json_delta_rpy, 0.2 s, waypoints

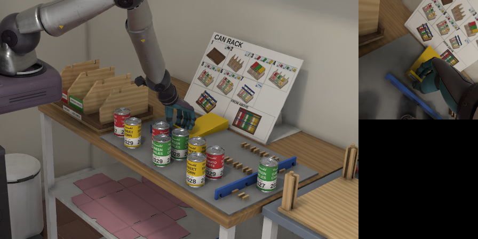R 520 -142 855, 0 0 -100, 98 22 0, 11, tips 16 33 125, 22 59 123, 4 59 123, -13 59 119, -28 70 110. Base. Camera -618 -1530 1662, 59 71 -39, 78 -63 4

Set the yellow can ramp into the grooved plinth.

{"arm": {"position": {"x": 0.2, "y": -0.1, "z": 0.1}, "grip": 0.00, "thumb": {"thumb_x": 0.0, "thumb_y": 1.2, "thumb_z": -0.1}, "index": {"index_x": -1.0, "index_y": -9.0, "index_z": -4.0}, "middle": {"middle_x": 1.0, "middle_y": -9.0, "middle_z": -5.0}, "ring": {"ring_x": 1.0, "ring_y": -8.0, "ring_z": -3.0}, "little": {"little_x": 0.1, "little_y": -0.1, "little_z": 0.0}}, "base": {"forward": -0.1, "left": 0.1, "turn_left": 0.0}}
